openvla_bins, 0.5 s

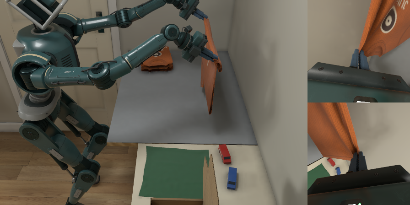R 240 -176 1196, 86 42 29, 51 -67 -55, 4. L 259 -434 1533, 85 44 28, -52 67 53, 4. Base. Camera 1799, -2 -79 -61

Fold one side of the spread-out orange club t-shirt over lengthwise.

126 137 134 128 127 130 0 126 137 134 128 127 130 8 128 128 128
